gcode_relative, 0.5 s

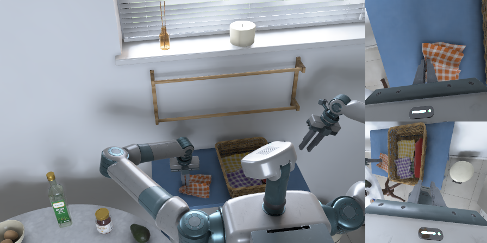R 557 -306 220, 14 37 -92, -1 -93 -37, 29. L 628 224 17, 18 0 -98, -4 -100 -1, 6. Base. Camera -752 311 1364, 81 -5 -58, -10 -99 -5

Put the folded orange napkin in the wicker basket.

T1 G91 G1 X0.3 Y0.1 Z-0.2
T2 G91 G1 X2.2 Y-8.6 Z24.4 A-0.4 B0.4 C0.1 S0.9
